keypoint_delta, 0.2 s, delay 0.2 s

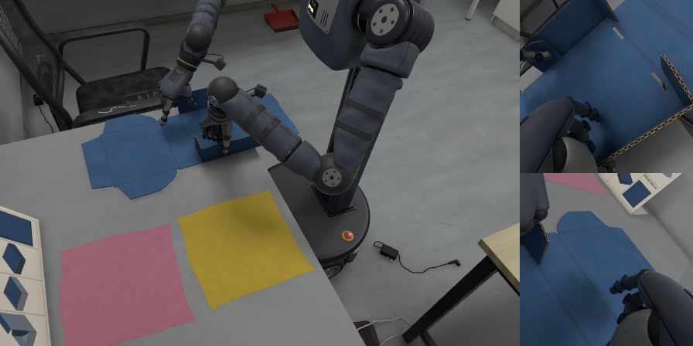R -196 791 871, -3 100 -4, -64 -5 -77, 75, tips 15 -16 120, 15 106 123, 7 44 74, -10 40 66, -22 39 60. L -51 798 747, 15 94 -32, 39 -35 -85, 25, tips 9 -34 122, 14 -104 123, 6 -44 74, -10 -40 66, -22 -39 60. Base. Camera 1633, 4 77 64, 100 -6 0

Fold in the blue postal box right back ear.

R497493498486499483515502517t500517503i500483500m500500500r500500500l500500500 L499506501501499500505497491t500499500i500500500m500500500r500500500l501500499 B500500500
